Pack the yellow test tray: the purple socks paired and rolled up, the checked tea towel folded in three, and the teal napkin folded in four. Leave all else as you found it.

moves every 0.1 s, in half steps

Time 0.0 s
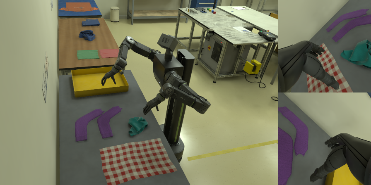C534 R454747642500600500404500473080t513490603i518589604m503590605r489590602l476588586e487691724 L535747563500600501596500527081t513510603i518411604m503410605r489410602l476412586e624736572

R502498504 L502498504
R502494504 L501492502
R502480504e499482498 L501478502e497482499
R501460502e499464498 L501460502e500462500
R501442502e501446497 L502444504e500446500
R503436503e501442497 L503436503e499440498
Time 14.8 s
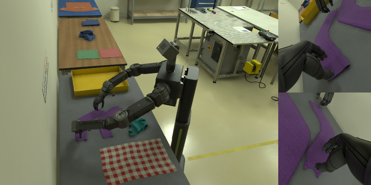C534 R436797625498600498430497429037t513515605i517563606m503565605r490564602l477565592e507738691 L413797548499600503521503402037t513485605i517436605m504436605r490435602l477434592e487736525

R503534501501502502500t500501500i500499500m500498500 L502534504t500499500i500501500m500502500l500500499
R503528501l500499500 L502526504l500501500
R503518501 L503516503
Lt500501500
hold
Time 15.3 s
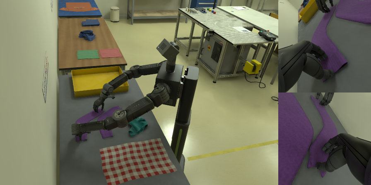C534 R436802625497600498429497429034t513516605i517562605m504563605r490563602l477564592e508741690 L412803548499600504521504402034t513484605i517437605m504438605r490437602l477435592e486738529

L504498500
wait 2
R503500501 L505498502
R503502501 L503502503
R504504500 L505504502
R504506500 L503506503
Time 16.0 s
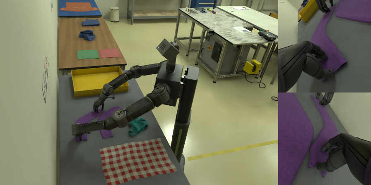C534 R436803625497600498429497429034t513516605i517562606m504563605r490563602l477564592e508741689 L412803548499600503521504402034t513484605i517437605m504438605r490437602l477435592e486739530

R502508499t500506499i500497500m500499500r500495500l500495500 L503508503t500495499i500503499m500501499r500505500l500504500
R499508498t501517496i500491498m500496499r500494500l500494500 L504508505t501483496i500509498m500504499r500506500l500506500
R498508496t503529491i500485496m500492498r500494500 L503506507t503471491i500515497m500508498
R497506497t504532486i500481494m500489497r500496500l500496500 L502504510t504468486i500517495m500509497r500503500
R497504499t503523489i500485495m500491498r500496500l500496500 Lt503477489i499514496m500509498r500504500l500504500
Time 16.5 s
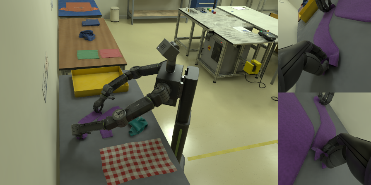C534 R435804624497600498430497429001t515539599i518551603m504554603r490556602l477557592e508742688 L412804549499600503521504402000t515460598i518449603m504446602r490443602l477441592e485739531

R499502498t502515493i499487496m500493499r500495500l500495500 L503500507t502486493i499512496m500507499r500505500l500505500
R498504496t502516492i499487496l500496500 L503502507t502486493i499513496m500506499r500505500l500505500
R497504497t502517490i499485495m500493498r500496500l500496500 L502504510t502485492i500515495m500506499r500504500l500504500
R497506497t502519489i500484494m500492498r500496500l500496500 L500504511t502483491i500516494m500507498r500504500l500504500
R497506497 Li500516494
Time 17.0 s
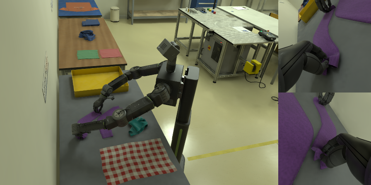C534 R434804623497600498429496429000t515538600i518550604m503551604r490549602l477551592e507742686 L412804550499600504521504402000t515459599i518449604m503450603r490450602l476449592e485739532

R497506497t502520489i499483494r500498500 L501506508t502482490i499517494m501507498r500503500l500503500
R497506497t502521488m501492497r500498500l500498500 L501506508i499518493m501507498
R497506497t502522488i498483493 L502506510t502481489m501507498r500502500l500502500
R497506497i500482493m501492497r500498500l500498500 L502506510t502480488i498519492m500508497r500502500l500502500
R497506497t504523487m500492497 L501506508r500502500
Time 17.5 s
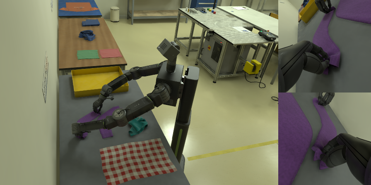C534 R433804622497600498429496429000t515538601i520549605m504550604r490546602l476548592e507742685 L412804551499600504521504402000t516459600i520449605m504453604r490454602l476452592e484739532

R499506498 Ll500502500
Rt503522487m500492497r500498500l500498500 Lt501479488r500501500
Rt503522487 Lr500501500
Ri492486494m501492497r500498500
Rm501492497l501499500 Lt501479487i497520491m501506497r500501500l501501500
R502506504500500500500i494484493m501491497
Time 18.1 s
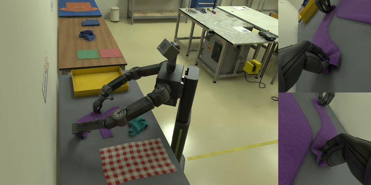C534 R433804622497600498429496429000t512541600i519548605m503548604r490544602l477546592e507742684 L412804551499600504521504402000t516458600i519449605m503454603r490455602l477454592e484739532

Rt505522486i497482492r500499500l500499500 Li498521491m501507497
Ri499481491l500499500
Rt506523486
Rm501489495 L503508503m500507497
R503506501
R508496503 L512496503t502479487
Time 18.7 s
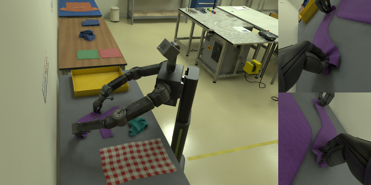C534 R433804622497600497429496429000t511541600i518548605m503549605r490543603l477545592e507742684 L412804552498600504521504402000t515459600i517448605m503454604r490456602l477454592e484739532

R518482505 L522482506r500501500
R536460508i498480491 L543460508
R556436513500498500500l500499500 L566438511498498501500i499522491
R578432519499494498500r500499500 L594430516500494500500t502479487
R592438521499488498500 L615438520500490500500l500501500
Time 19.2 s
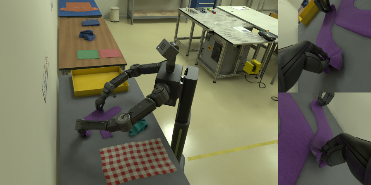C534 R440796623497600498430496429000t512541601i520548605m504549606r490543603l477544592e509739694 L420797553498600502522503402000t517458600i521449606m504457603r490457602l477454592e494735516

R604462525499484498500 L628460523502488499500t501478486m500504498r500501500
R609484525499482498500e539490575 L635484525502486499500i495522490
R607510526499486498500 L635508525501488497500l500501500
R604528523501490497500 L628526523501490497500i496523490m501503499
R594542521501494497500 L615540520i499524490m501503499
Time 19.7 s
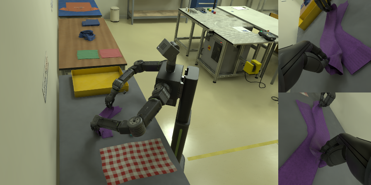C534 R460793628497600497437496422000t512541601i520548605m504549606r490543603l477544592e516738709 L445794557498600501530502405000t515456600i517448606m503459602r490458602l477456592e511727499

R584550518 L601548517t502480487
R568548516499498498500t504519490i496484493m500490496l500501500 L582548513t501485491i499520492m500502499r500499500l500499500
R551542513t502505498i497492497m500495498r500504500l500504500 L563542510t499498499i499512496m500497501r500496500l499496500
R537532510t501490503i499502499m500501499r500507500l500507500 L542530506t496513504i498502499m500491503r500491500l499492500
R524520509t502489503i501500499m500499499l500505500 L527518502t496514505i496502499m500493503r500495500l500496500
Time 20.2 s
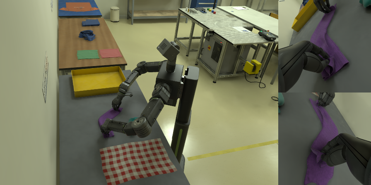C534 R473802631498600497438496422000t511539601i518549606m503550606r490546603l477547592e524743714 L460803559499600502532502405000t515458600i520449606m504457603r490454602l477452592e517724496

R517512508t502483503i500506499m500505499r500509500l500506500 L516510497t496522505i497497499m500487503r500492500l501494500
R510506509t501490502i500503500m500503500r500503500 L510506493t497514503i498500499m500492502r500498500l500498500
R508504508t501487501i500509500m500509500r500507500l500507500 L508506492t498515501i498494500m500487502r500494500l500494500
R508504508t501490501i500506501m500506501r500503500l500505500 L505506491t499510500i499497500m499490502r500499500l500497500
R506504508t501484500i500512500m500511500r500508500l500509500 L505506491t500515500i500491500m499485502r500494500l500493500
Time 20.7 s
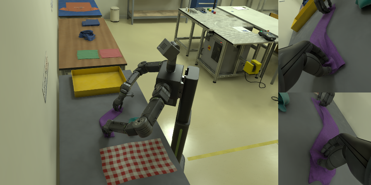C534 R475803632498600497438496421019t513524604i518556605m503556604r490555603l477556592e525744716 L462803558499600503532503405018t511476604i516446605m503446604r490446602l477445592e519724495

R506504508t501488501i500507501m500507501r500503500l500504500 L505506491t500511500i500494500m500489502r500498500l500497499
R506502508t500484500i500512500m500512500r500507500l500508500 L503506492t501515499i500489500m500485501r500493500l500493499
R506496508i500508500l500504500 L503504492t501509499i501492500m500487501l500495500
R506478508t500483499i500510499m500511500r500507500l500506500 L500496496t501501500i501490500m500486501r500493500l500493500
R505452507t500486499i500508499m500508500r500506499l500505500 L497486497t501499501i501495500m500492501r500496500l500496500
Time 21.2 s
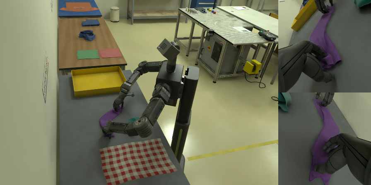C534 R476803634498600497438497421049t513507604i518569605m503570605r490564603l477565592e526743717 L463803557499600503532503405046t512491604i517434605m503432604r490438602l477436592e519723495

R502418506t500494500i500504500m500505500r500506500l500506500 L493474499t501487500i500506500m500503501r500502500l500502500
R503392507500498500500t499500501i500503501m500503501r500509500l500507500e489438520 L489462500t500496500i500503500m500504500r500498500l500498500
R503386523500496500500r500508500l501507499 L489458500503500501500i500502501m500505500
R504396544500492500500i500502501r500506500l501505499 L491458499t500503500
R504420575501488497500t500496500i500506500m500506500r500508500l500507497 L495466498505500502500i500499500
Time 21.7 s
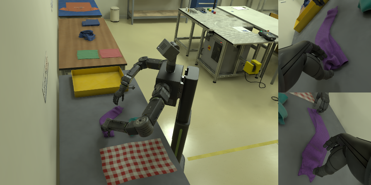C534 R476784637498600497440497420061t512502604i518576605m503576606r489575602l477576591e526733722 L460797556499600503532504405038t513486604i517435606m503434605r490435602l477433592e520721494

R501444604501482497500t500499500i500502500m500502500r500502500l500503499 L499474494505500502500
R502462626503478497500t500494500i500505500m500506500r500506500l500505498 L503478492508500503500t500501500
R501472639501476497500t500496500i500504500m500501499r500501500l500503499 L505482491510500502500
R501478639502476499500t500493500i500506500m500507500r500507500l499506497 L505484491511500504500
R501480634502478499500t500493499i500507499m500509500r500509500l499507497 L505486491510500502500
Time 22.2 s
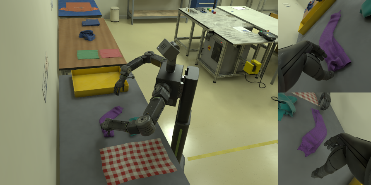C534 R476776660499600499451499413075t512495604i518584606m503582605r489582603l477582589e539725733 L460793555497600509531509406040t513487604i517435605m503434605r490435602l477433592e522718493

R501484615502482499500r500507500 L503488492508500503500
R501488589501486497500r500504499l500504498 L504490494
R503492558501490497500
R502496530 L504496498
hold
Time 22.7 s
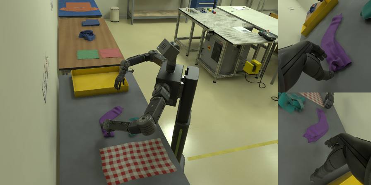C534 R476773677500600499460499408080t512490603i518588605m503590605r489590602l476588585e546724737 L461791554496599512531513406040t513487604i517435605m503434605r490435602l477433592e524716492

L502498499
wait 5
L502500499
hold
hold
hold
L501504502t500502500i500498500m500498500r500498500l500498500
L501516506500502500500
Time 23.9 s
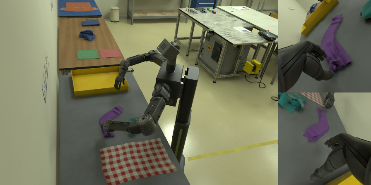C534 R476773677501600500460500408080t512490603i518588605m503590605r489590602l476588586e546724737 L460791554496599512531513406041t513487604i517434605m503434605r490434602l477432592e524716492

L502532514t500503500i500497500m500497500r500497500l500497500
L504550520503504501500
L506558524503504501500
L505558522503504501500
L503546518
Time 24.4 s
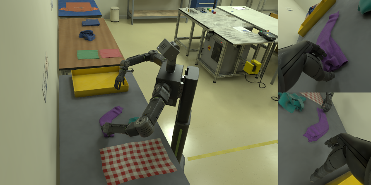C534 R476773677501600500460500408080t512490603i518588605m503590605r489590602l476588586e546724737 L461800557496599514529514405046t513490604i517431605m503431605r490431602l477430592e520722494

L503532512
L503520507
hold
L503512501
L501510502
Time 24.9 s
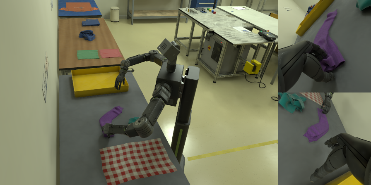C534 R476773677500600500460500408080t512490603i518588605m503590605r489590602l476588586e546724737 L461803559496599513529513405047t511491604i517431605m503431605r490431602l477430592e519724495

L501508502t501497501i500501500r500503500l500503500
Lt501488500i500506500m500503500r500506500l500506500
L503506503504502500500t502478497i500510499m500505499r500505500l500505500
L502506504505502502500t503467492i500515498m500508499
L501504506507500501500t503469490i500515497m500510498r500504500l500503500
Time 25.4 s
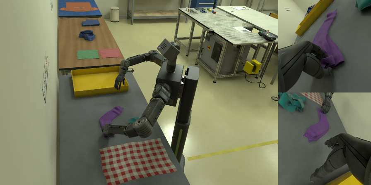C534 R476773677501600500460500408080t512490603i518588605m503590605r489590602l476588586e546724737 L461804559496599513528514405021t513472602i517441604m503436604r490437602l477435592e519725495

L502500504505500502500t503477490i500515496m500512498r500507500l500507500
L503502501t501488495i500512497m500510499r500508500l500508500
L503504501503500501500t501494499i499510498r500507500l500507500
L503506501503500501500t500495499m501505500r500505500l500505500
Lt500497500r500505500l500505500
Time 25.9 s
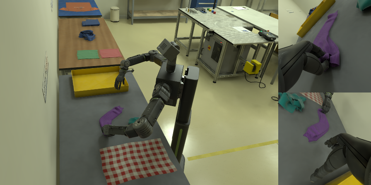C534 R476773677500600500460500408080t512490603i518588605m503590605r489590602l476588586e546724737 L461804559495599516528517406001t514459599i517446605m503445604r490446602l477445592e519725495

L501506502503500501500t501492497i500512496m500506499
L501508502t501492497m500506499r500503500
L501508502502500499500t502486492i500516494m500508498l500502500
L503508501502500499500t502483490i499518493m501509497
L503506501502500499500r500501500
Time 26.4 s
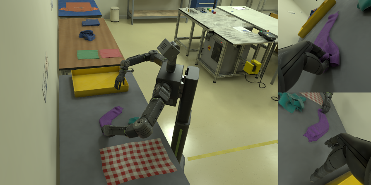C534 R476773677501600500460500408080t512490603i518588605m503590605r489590602l476588586e546724737 L460804560494598518528519406000t515459599i518447605m503447604r490450603l477449592e519725495

L503506501502500499500t502483490i499519493
L501508502502500499500r500502500l500501500
L501508502503500501500t502482490m500509498
Li498520492
L503506501m500509497r500501499l500501500
